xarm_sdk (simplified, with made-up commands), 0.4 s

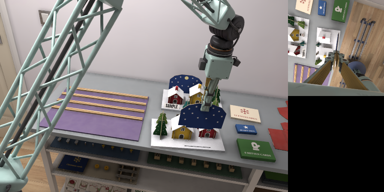R 609 -530 247, 0 2 -100, -99 -13 0, 1. Camera -255 -398 857, 81 12 -57, 18 -98 5
arm.set_servo_cartesian([609.1, -530.0, 247.5, -180.0, 0.9, -82.3])
arm.set_gripper_position(5)

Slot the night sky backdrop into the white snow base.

arm.set_servo_cartesian([605.1, -538.7, 168.7, -180.1, -0.1, -81.8])
arm.set_gripper_position(0)
